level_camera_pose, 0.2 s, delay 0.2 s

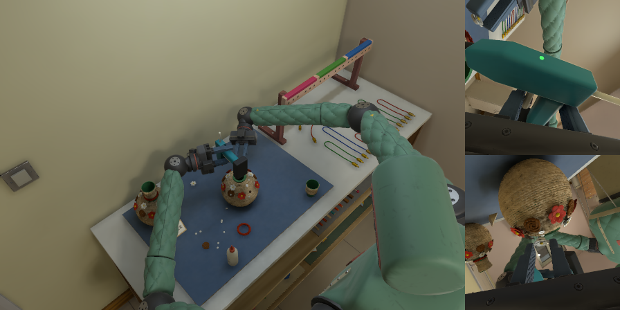R -8 1143 992, -17 23 -96, 96 -20 -21, 23. L -45 1021 907, 96 0 27, -4 -99 12, 48. Base. Camera 2083, -3 75 66, 100 4 0
R498786498483523404596480479023 L489755477596500527496401512048 B500500500

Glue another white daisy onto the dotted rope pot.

R496785490484523404596479479022 L489755477596500527496401512047
